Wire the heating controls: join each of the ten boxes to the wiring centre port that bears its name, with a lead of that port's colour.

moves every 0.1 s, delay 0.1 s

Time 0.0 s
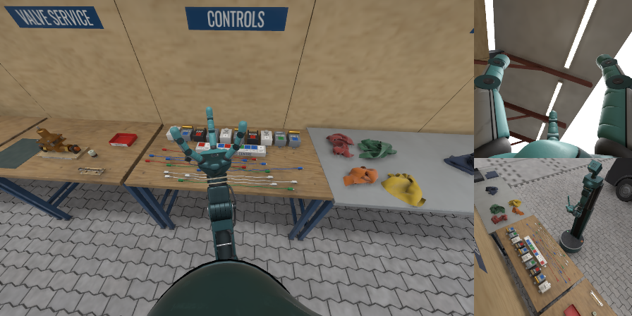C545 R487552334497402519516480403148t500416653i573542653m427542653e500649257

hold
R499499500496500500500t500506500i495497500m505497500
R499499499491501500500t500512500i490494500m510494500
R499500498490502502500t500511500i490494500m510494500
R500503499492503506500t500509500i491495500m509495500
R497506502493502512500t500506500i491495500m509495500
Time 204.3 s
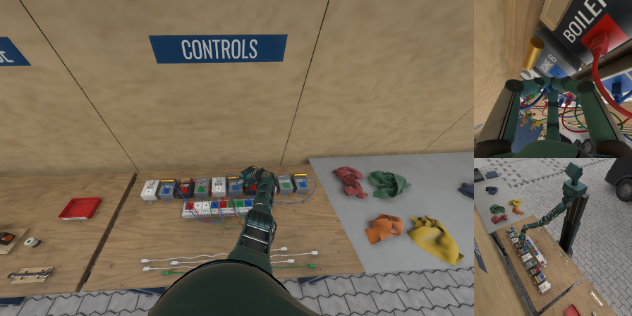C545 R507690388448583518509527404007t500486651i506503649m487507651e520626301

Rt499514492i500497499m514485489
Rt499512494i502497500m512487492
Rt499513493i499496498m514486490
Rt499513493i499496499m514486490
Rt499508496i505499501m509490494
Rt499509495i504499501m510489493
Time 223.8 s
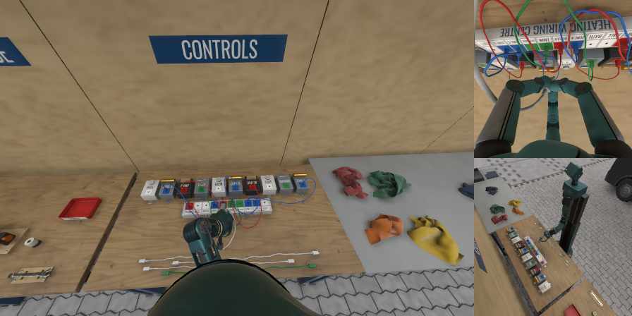C545 R487672336502566575412465532003t500486652i501501646m487507651e502650244

R477502511494476482500
R477504512494477482500
R477507513493477482500
R478509514493476481500
R479512515493476481500
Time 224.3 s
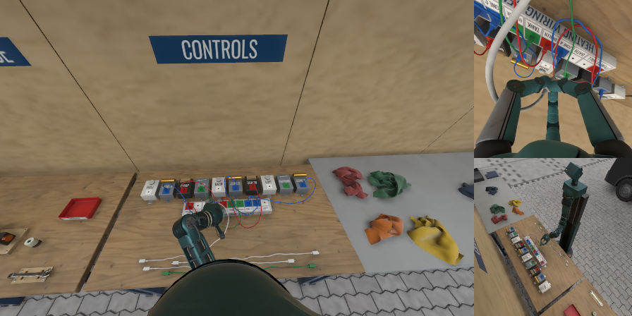C545 R475674342494575566400498494003t500486652i501500646m487508651e497650251

R480516515493477481500
R480525518493479482500t500514493i494496496m518490490
R482532522494481484500t500516491i492495494m520488488
R486536522496488491500t500518490i490494492m522487486
R491533518t500519489i489494491m523487484
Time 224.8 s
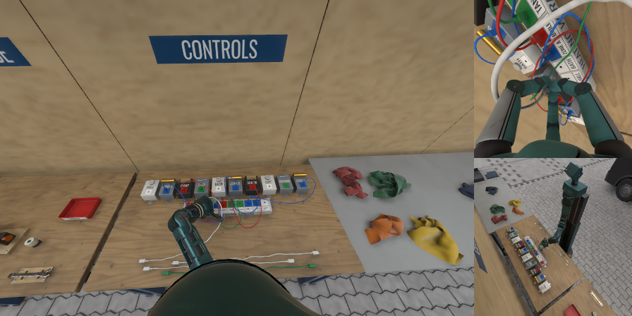C545 R464685350497584554414526455003t500486652i500500646m487507652e491648259

R495523511500500500500
R498512506
R499504502t500517491i492495494m520488487
Rt500513493i495497497m517490490
R500500500
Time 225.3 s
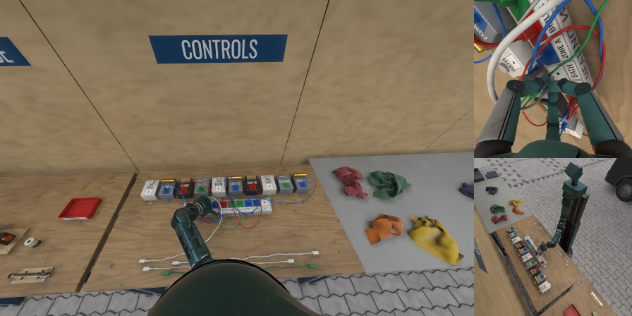C545 R462695356497585553417527452002t500486652i500500646m487507652e488646264

hold
hold
hold
hold
hold
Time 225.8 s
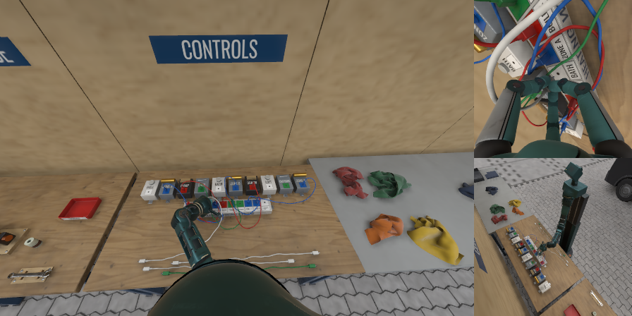C545 R462695356497585553417527452003t500486652i500500646m487507652e488647264

R499504500495501501500
R497507500491501501500
R497508502
R497507503
R497506503499500500500
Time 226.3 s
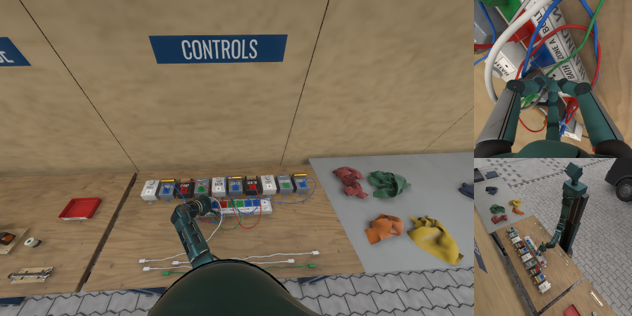C545 R461697356497589546416523451003t500486652i500500646m487507652e486645267

R497504503
R498504503
R498504503
R498503503
R499503502
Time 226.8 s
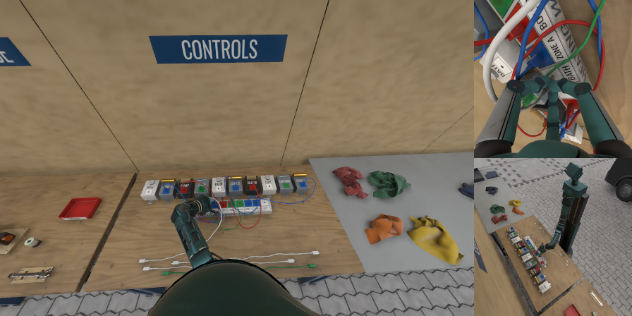C545 R459700358497589545416522450003t500486652i500500646m487507652e484644269

R500504500
R500505499t500515493i494497496m518490489
R500505499t500517491i492496494m520488487
Rt500518490i490494493m522487485
Rt500519489i489494492m523486484
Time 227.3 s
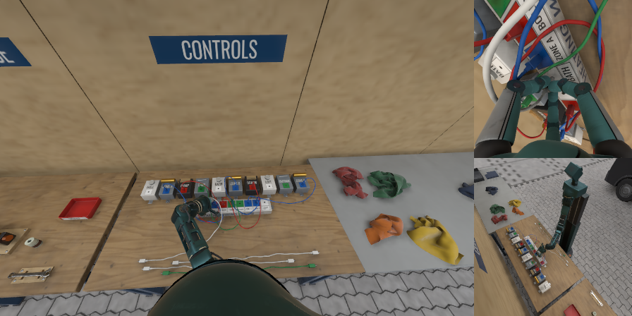C545 R459701358497589546416522451003t500486652i500500646m487507652e484644270

hold
hold
R500505500t500526484i482490484m531482476
R500506500t500528482i480489482m533481473
R500507500i480488481m533481472
R500508500
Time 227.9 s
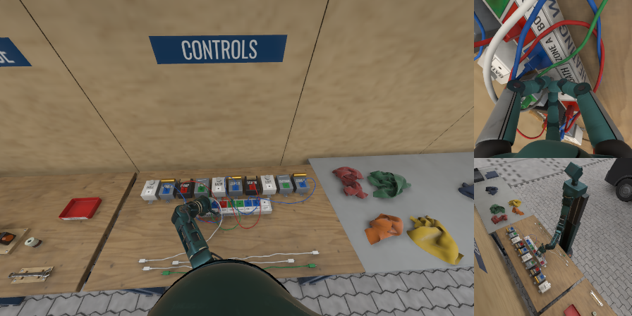C545 R459702358497589546416523451002t500487652i499500645m488507651e484644270

R500509500
R500510500
R500511500
R500511500
hold
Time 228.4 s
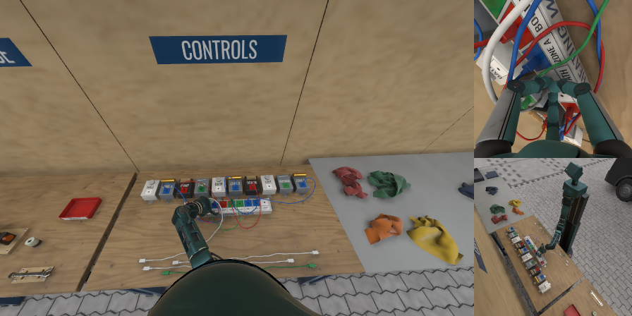C545 R459703358497588547416523451003t500487652i499499645m488507651e484644270

hold
R500506500499500500500
R500503500500500500500i481489482m533481473
R500501500t500520488i489493490m525486482
R500500499t500505496i505503501m508495494
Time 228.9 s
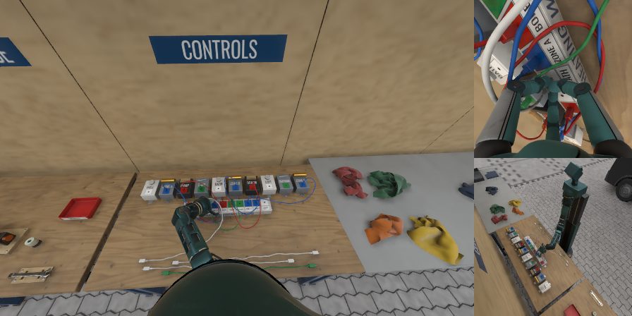C545 R459703358497588548416523451002t500487652i499500645m488507651e484645269

R500499499t500493500i518510506m496503500
R500498499t500492501i520512508m494504501
R500496499t500492501m493504501
R500494499t500494501i507504502m496502501
R501490498
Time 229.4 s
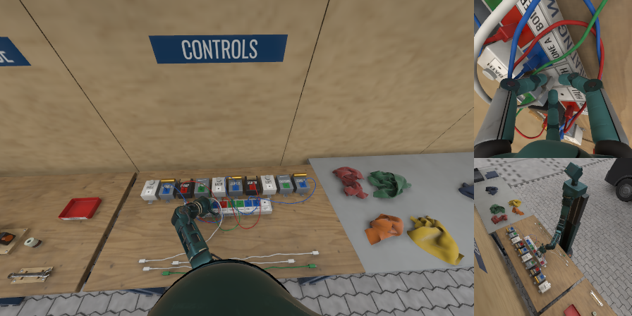C545 R459702357497588547416523451026t500478652i518510653m481511652e485645268

R501484497
R501477495m501500500
R501471493t500501500
R501466492
R499465490500500501500t500501500
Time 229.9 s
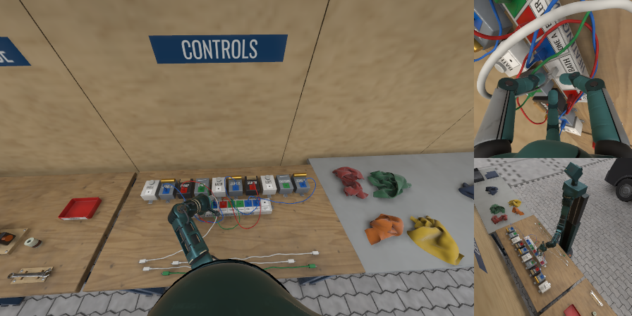C545 R460691355497588547416523451028t500477653i519511652m481511652e486646266

R490467483498503506500t500501500
R481470475496506512500
R475477470493510520500t500501500
R473484468491513526500
R473492468489515529500
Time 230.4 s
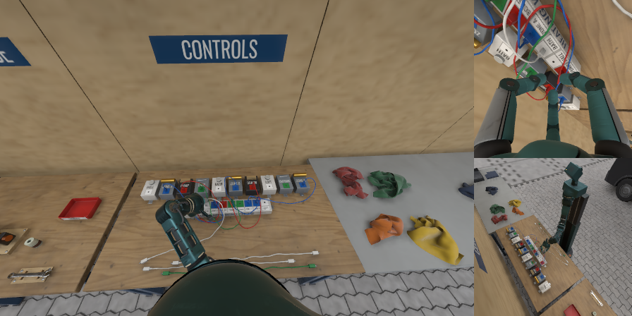C545 R452676343483589542409502459027t500478653i519511652m481511652e486646264

R474498469487515530500
R474504469485515530500
R474507469484516529500
R474511469483517527500
R474513470481517525500
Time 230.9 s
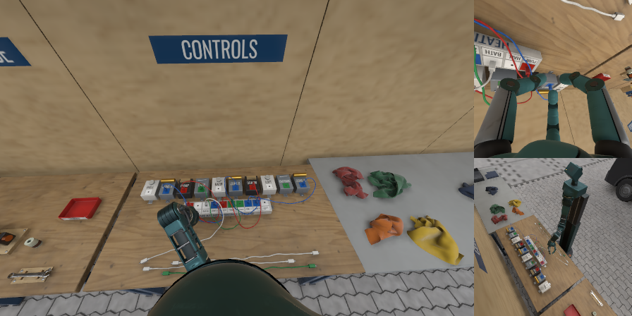C545 R437676327449580532414450490027t500478652i519511652m481511652e489647260

R473514470479517523500
R473515471476518520500
R474517471473518516500
R475518472471518513500
R476519474470517509500
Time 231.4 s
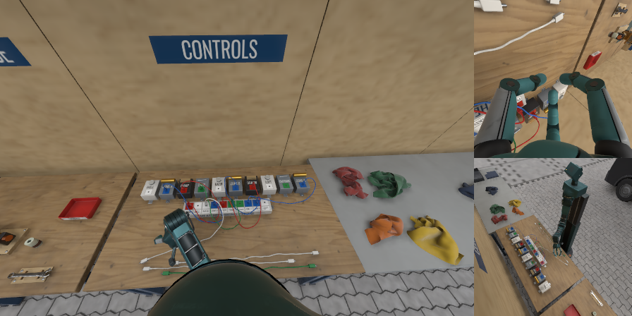C545 R423683311432570521440430539027t500478652i519511652m481511652e492649257

R476521475469516506500
R474524476468515504500
R474528477469515503500
R475530480478511501500
R478529483487506500500
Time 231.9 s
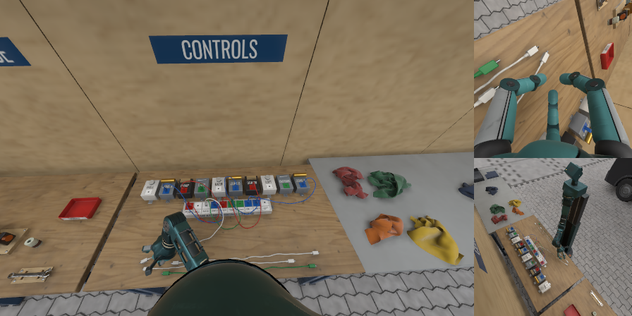C545 R411695298429570503462459583027t500478652i519511652m481511652e488647260

R485521488
R491512493
R497505498
hold
hold
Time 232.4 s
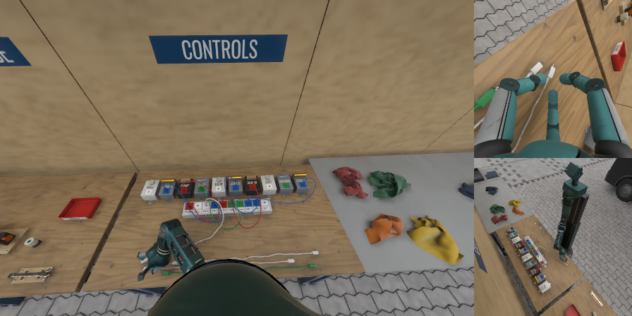C545 R405702294429571500465465587027t500478652i519511652m481511652e485646262

hold
hold
R499501504500494500500
R498501509500486500500
R497500512500477500500
R498500510500471500500
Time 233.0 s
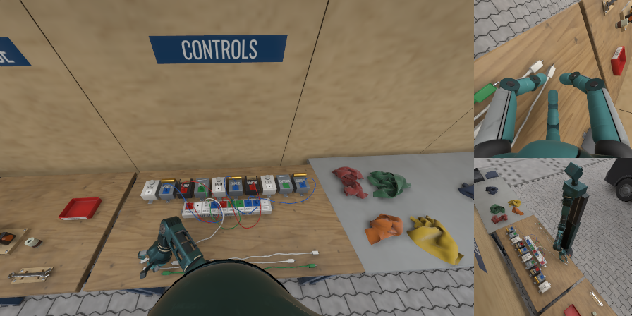C545 R405703296429571494458464583027t500478652i519511652m481511652e482645266

R499500508500474500500
R499500507500481499500
R500500505500490499500
R499499505
R500500503
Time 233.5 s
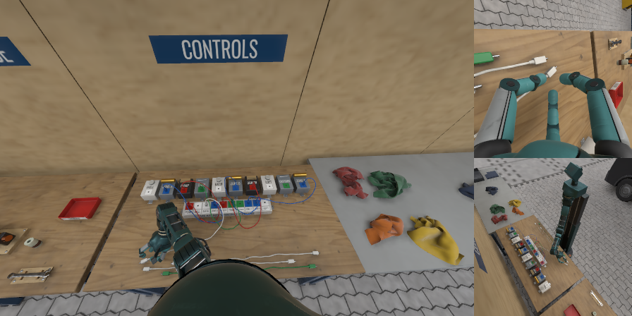C545 R404703299436571469430465562027t500478652i519511652m481511652e470635280

hold
hold
hold
hold
R495505495500505500500
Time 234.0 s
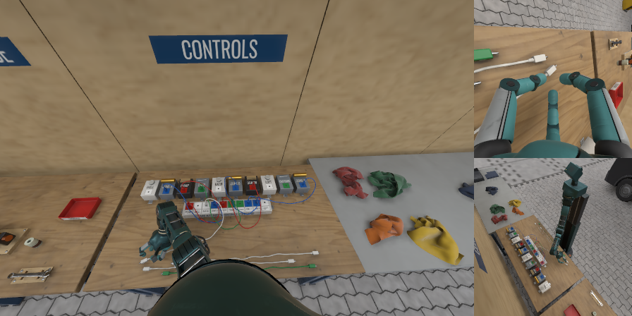C545 R404703300437571469430465562027t500478652i519511652m481511652e469634282

R489510491500511500500
R486513489500514500500
R486513490500513500500
R488515492500508500500
R490516495
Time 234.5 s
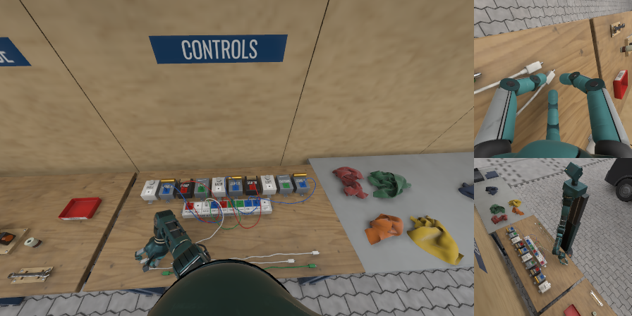C545 R398708296432571480442465574027t500478652i519511652m481511652e470637277

R492513499
R495510500t500503500i498499500m502499500
R497506500t500505500i497498500m504498500
R500505500
R500506499t500502501i496498500m503498501
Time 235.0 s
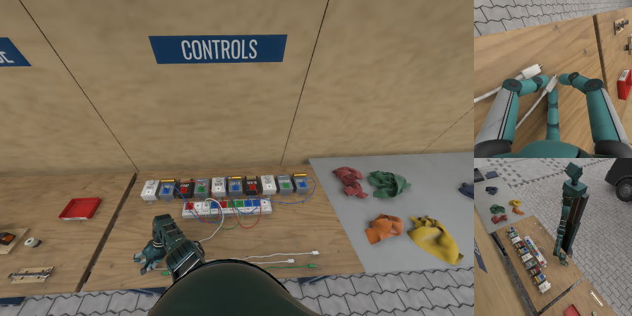C545 R395713295432571481443465574019t500484651i517510652m484509652e466634279

R500508500t500498501i500500501m499500500
R500508500t500503498i495497497m505497497
Rt500507497i489494494m511494494
Rt500510495i486492491m515492492
Rt500509496
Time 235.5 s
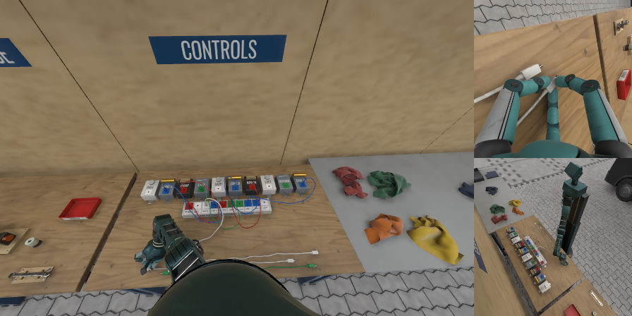C545 R394713296431570481443464574010t500486650i509505649m486508651e464633280

R500503499i495497497
R500495499m513492493
R502484500
R506472502t500508496i500500501m511493494
R508474501t500506497i504502503m509494496
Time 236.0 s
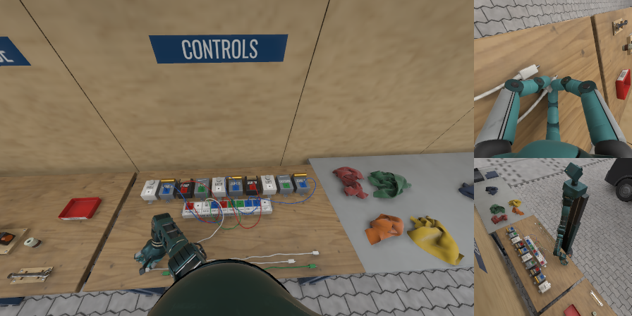C545 R396709295432571481443465574007t500486651i505503646m487508651e468636277

R506485500t500508497i502501502m510493495
Rt500506497i503501501m509494495
Rt500504498m506495497
Rt500503499i503502501m504496498
Rm504496498
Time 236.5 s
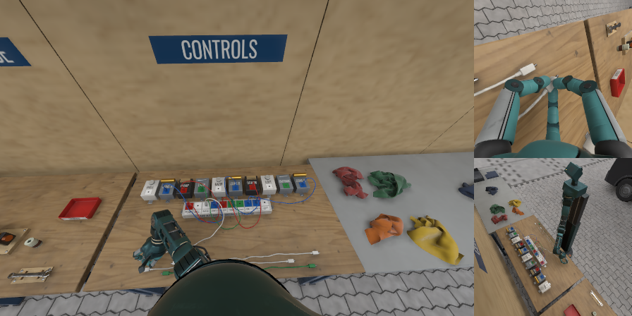C545 R397704295432571481443465574009t500486651i508504648m486508651e471638275

Rm504496497
R501499499t500505498i500500501m505496497
R503493502502500501500t500507497i497498499m507494496
R507485505504499502500m508494496
R511476510508498504500t500508497i496498498m509493496
